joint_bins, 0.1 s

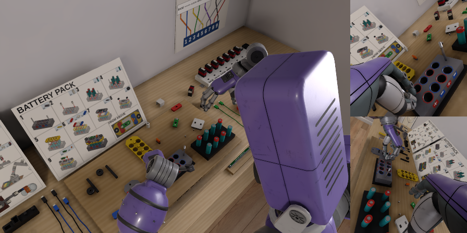R joints 73 58 -15 98 93 -96 -34, 486 -302 185, 0 0 -100, 47 88 0, 96, tips 15 -12 123, 21 106 124, 4 106 125, -13 107 122. L joints 75 29 -52 122 36 -90 43, 479 14 81, 1 -6 -100, -91 41 -4, 5, tips 15 -36 124, 24 -56 125, 6 -57 125, -10 -43 56. Torso joints 411. Base. Camera 108 333 889, 47 -49 -73, -70 -71 3

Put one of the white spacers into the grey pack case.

128 128 128 128 128 128 128 255 128 128 128 128 128 128 128 128 128 128 128 128 127 128 128 128 127 129 128 0 128 128 128 128 128 128 128 128 128 128 128 128 128 128 128 128
